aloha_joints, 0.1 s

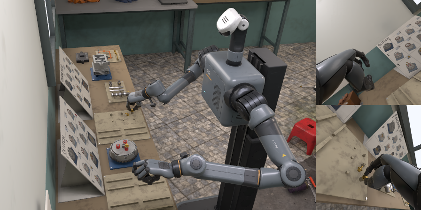R joints -26 55 -18 128 -13 -67 61, 417 -390 35, 6 -33 -94, 95 -28 16, 0, tips 16 37 123, 25 58 124, 6 44 70, -13 40 62. L joints -24 56 -3 129 -5 -19 57, 529 306 198, 64 -12 -75, -74 14 -66, 13, tips 17 -26 108, 26 -67 110, 6 -44 75, -13 -40 67. Torso joints 709. Base. Camera 731 1221 1154, -23 -80 -55, -97 25 4
[-0.416, 0.983, -0.054, 2.252, -0.094, -0.328, 0.991, 0.14, 0.017, -0.026, 0.108, 0.026, -0.067, 0.110, 0.006, -0.044, 0.075, -0.013, -0.040, 0.067, -0.450, 0.963, -0.314, 2.241, -0.219, -1.164, 1.068, 0.00, 0.016, 0.037, 0.123, 0.025, 0.058, 0.124, 0.006, 0.044, 0.070, -0.013, 0.040, 0.062, 0.709, 0.000, 0.000, 0.000]

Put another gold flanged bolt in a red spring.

[-0.417, 0.983, -0.054, 2.252, -0.094, -0.328, 0.991, 0.14, 0.017, -0.026, 0.108, 0.026, -0.067, 0.109, 0.006, -0.044, 0.075, -0.013, -0.040, 0.066, -0.450, 0.964, -0.312, 2.244, -0.216, -1.166, 1.067, 0.00, 0.018, 0.046, 0.120, 0.024, 0.048, 0.120, 0.006, 0.044, 0.068, -0.013, 0.040, 0.060, 0.709, 0.000, 0.000, 0.000]
